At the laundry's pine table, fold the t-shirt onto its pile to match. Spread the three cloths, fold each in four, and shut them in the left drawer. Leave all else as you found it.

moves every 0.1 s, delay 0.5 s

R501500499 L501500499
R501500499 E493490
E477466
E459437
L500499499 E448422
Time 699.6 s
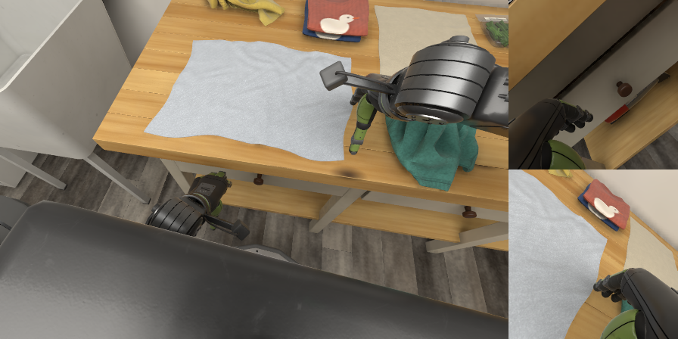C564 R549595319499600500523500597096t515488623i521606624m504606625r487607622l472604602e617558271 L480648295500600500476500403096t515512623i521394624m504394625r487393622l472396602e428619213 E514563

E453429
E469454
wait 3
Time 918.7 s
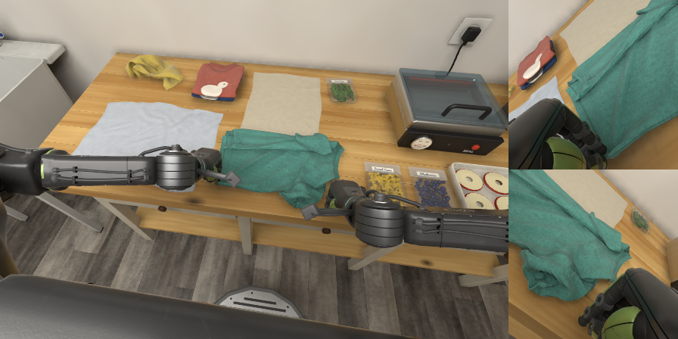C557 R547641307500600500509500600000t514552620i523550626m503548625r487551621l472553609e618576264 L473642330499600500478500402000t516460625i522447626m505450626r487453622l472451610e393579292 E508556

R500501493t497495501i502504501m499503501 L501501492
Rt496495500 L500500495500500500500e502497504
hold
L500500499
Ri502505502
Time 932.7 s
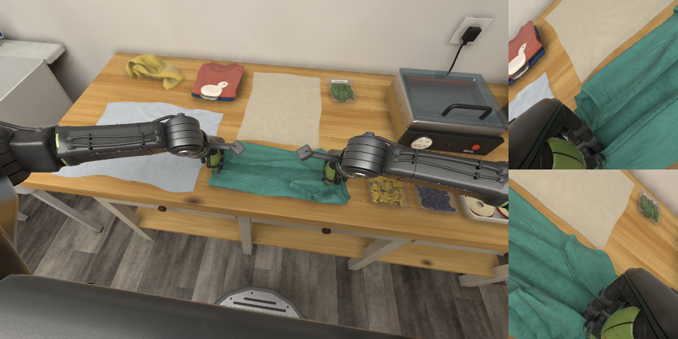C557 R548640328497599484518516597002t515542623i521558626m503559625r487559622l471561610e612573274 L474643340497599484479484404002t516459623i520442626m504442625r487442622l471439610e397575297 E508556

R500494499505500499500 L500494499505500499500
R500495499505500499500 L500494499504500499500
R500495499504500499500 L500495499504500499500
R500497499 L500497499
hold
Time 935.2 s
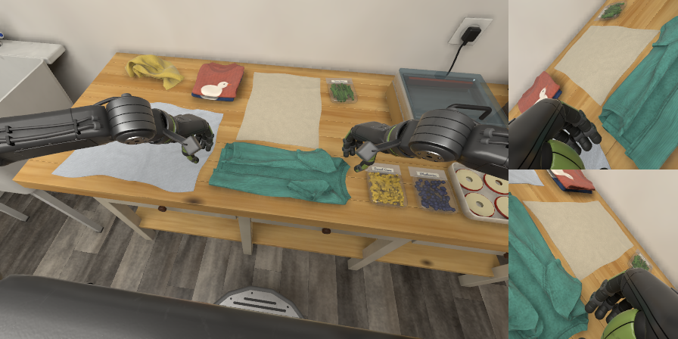C557 R560619332500600500470500596030t515524625i521569626m504570625r487570621l473572609e626559257 L466622338500600500449500414029t515475624i521431625m504432625r488431622l473429609e382564284 E508556

R518499505500489500500 L491499492500507500500
R512499503500493500500 L494500494500504500500
R506500501500496500500 L498500496500502500500
L499500498
hold
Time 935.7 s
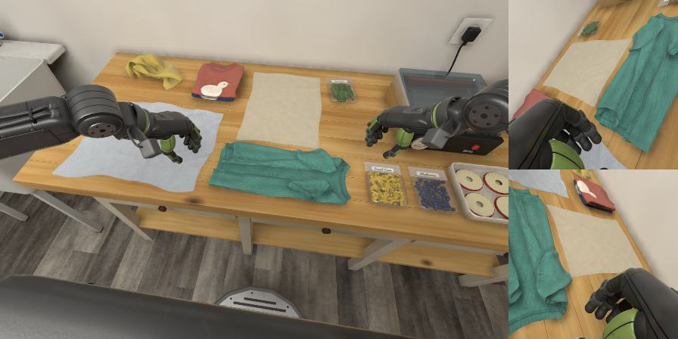C557 R576614338500600500442500581030t515524625i521569626m504570625r487570621l473572609e629556252 L458617334500600500431500427029t515475624i521431625m504432625r488431622l473429609e375559275 E508556

hold
hold
Rt499496501i499505501m500496498r501499500
Rt499485502i498517502m501483487r501489495l501495499
Rt500473501i496528500m502474467r502472475l504480489
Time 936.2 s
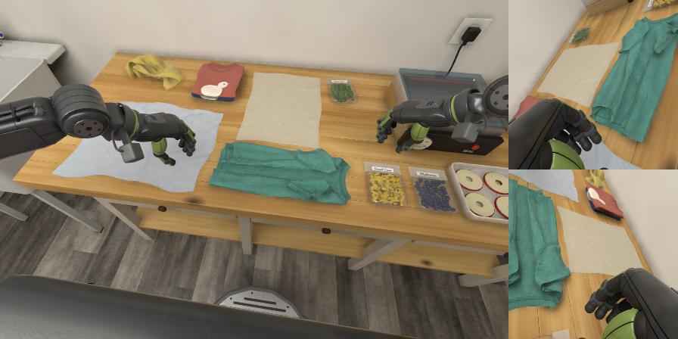C557 R582614340500600500433500574030t515524625i521569626m504570625r487570621l473572609e628557252 L456617332500600500426500432029t515475624i521431625m504432625r488431622l473429609e374558271 E508556

Rt500470498i495528497m502482462r502474459l507467469
Rt500479496i496518496m501493467r502486456l505475459
Rt500489497m501498485r501497475l501492467
Rm500499493l499501485
Rm500500496r500500498l501500496
R499500498t500508502i500496501m500501497r500501496l501500496
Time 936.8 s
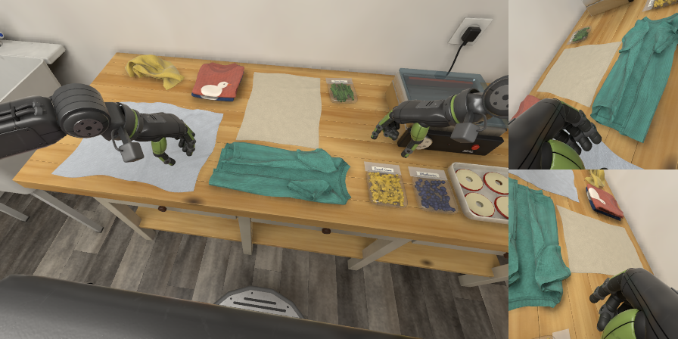C557 R582614340500600500433500574058t515498626i517598626m506544593r489542595l477548595e628557252 L456617332500600500426500432029t515475624i521431625m504432625r488431622l473429609e374558271 E508556

R497501500500499500500t500517502i500488501e495498513
R494501502501498500500t500515501i500489500e494499515 Le505500509
R490501505501495499500t500510500i500493499
R486503507501493499500t500509499i500492499 L500500499
R482505509502492499500t500504500i500495500
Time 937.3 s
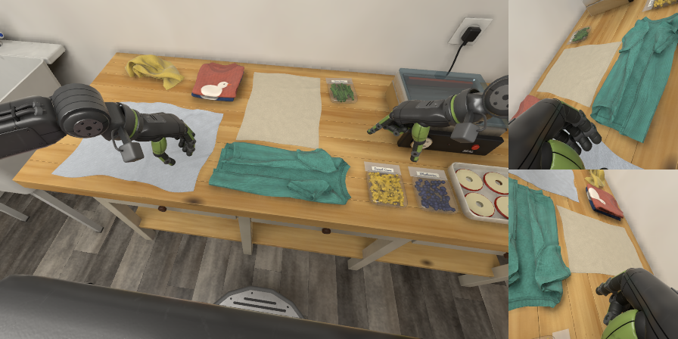C557 R582614340500600500433500574070t515488623i515603625m506543575r490540569l479539563e628557252 L456617332500600500426500432029t515475624i521431625m504432625r488431622l473429609e374558271 E508556

R480506510502491499500t501518499i501481499m500500498r500500498l500500498
R480507510502491499500t500505500i500495500m500499500r499500500l500499500
R481508509502491499500t501521497i501480497m500500498r500500498l500500499
R482508509502491498500t500494500i500507500m500500501r500500501l500500501
R482509508502490498500
